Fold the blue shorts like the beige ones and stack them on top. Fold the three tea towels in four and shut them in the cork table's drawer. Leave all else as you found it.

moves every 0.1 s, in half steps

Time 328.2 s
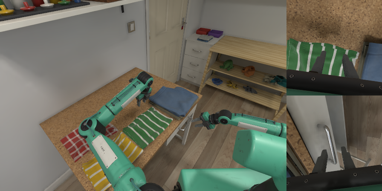C541 R581711409436570533553571454034e694658339 L489666418485598514571500571040e434637347

R470512513
R474512512
R479510509
R483512508e481504516
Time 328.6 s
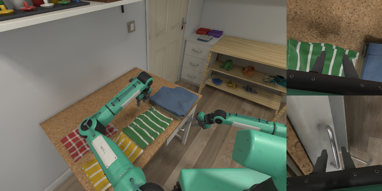C541 R576714412436570533553571453034e689660343 L489666418485598514571500571040e434637347

R482512506
R484514506
R486514505
R491514504
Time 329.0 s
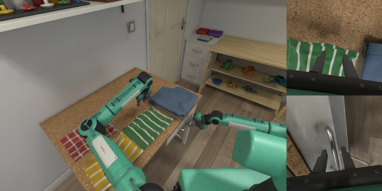C541 R572718413436570533553571453034e686662346 L489666418485598514571500571040e434637347

R495508503
hold
hold
hold
R501498498500500500489
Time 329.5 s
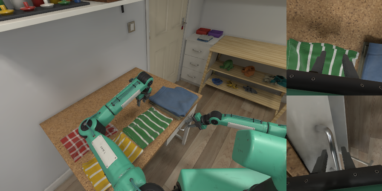C541 R572718414436570533553571453034e685663346 L489666418485598514571500571040e434637347

hold
hold
hold
R501498498500500500488
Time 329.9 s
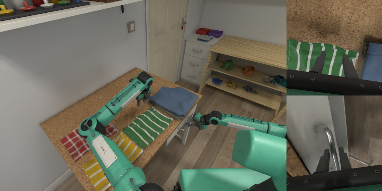C541 R572718414436570533553571453013e685663346 L489666418485598514571500571040e434637347

hold
hold
hold
R501500498500500500494
R501500498500500500494
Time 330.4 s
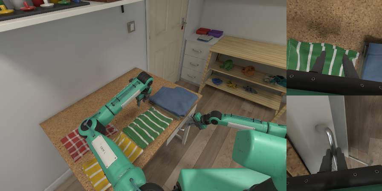C541 R572718414436570533554571454012e685663346 L489666418485598514571500571040e434637347

R501500498499502502494
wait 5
R503500495
R508500492
R512500487
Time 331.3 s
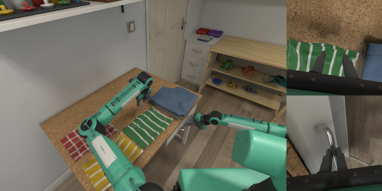C541 R572718414436569533553571454012e685663346 L489667418485598514570500571040e434637347

R517500482
R520500478
R522500479
R523500477
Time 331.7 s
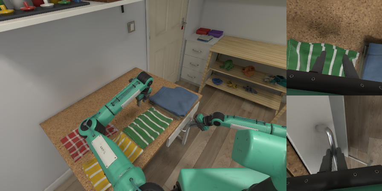C541 R575718411436569533553571454012e688663343 L489666418485598514570500571040e434637347

R525500476
R528500472
R530500471
R533500467
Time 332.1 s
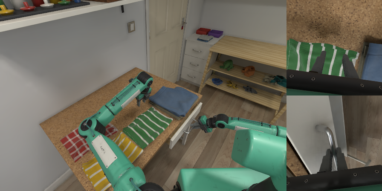C541 R580718407436569533553571454012e692662339 L489667418485598514571500571040e434637347

R536500466
R539500463e530488471
R541500461e533482469
R544500458e534486464
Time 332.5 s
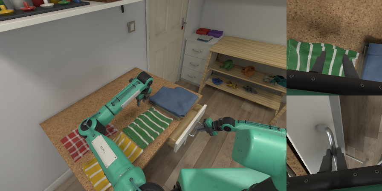C541 R587718401436569534553572455012e699660333 L489666418485598514571500571040e434637347

R545500456
R548500453
R550500451
R553500450
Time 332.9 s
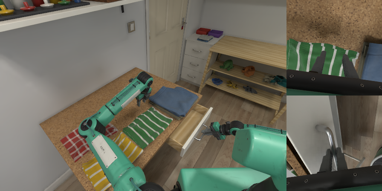C541 R596718393436569534553572455012e706657324 L489667418485598514571500571040e434637347

R553500448
R556500444
R556500446
R537500462
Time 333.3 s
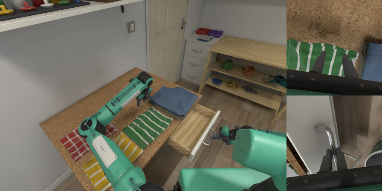C541 R607718384436569534553572455012e714653313 L489666418485598514571500571040e434637347

hold
hold
hold
R518500478
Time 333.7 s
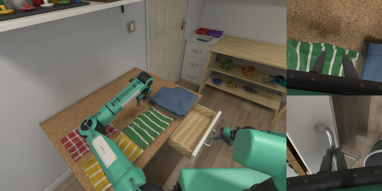C541 R607718383436569534553572455012e715653311 L489666418485598514571500571040e434637347

R532500465
R540500459
R540500459
R540500459
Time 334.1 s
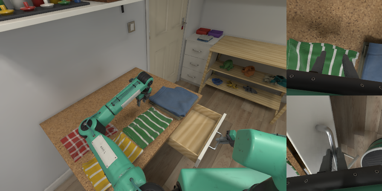C541 R615718377436569534553572455012e718649303 L489666418485598514571500571040e434637347

R540500459
R540500459
R537500462
R524500473
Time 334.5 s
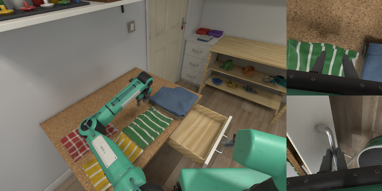C541 R622718370436569533553572455012e722645294 L489666418485598514570500571040e434637347

R510500484
hold
hold
R513500483
R521500475
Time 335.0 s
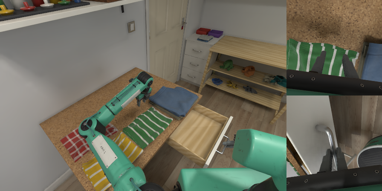C541 R623718370436569534553572455012e722644293 L489667418485598514571500571040e434637347

R524500471
R524500473
R516500479
hold
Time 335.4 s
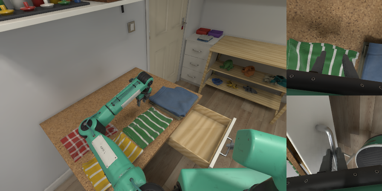C541 R627718366436569533553572455012e723642288 L489666418485598514571500571040e434637347

hold
R511500482
R519500476
R524500473
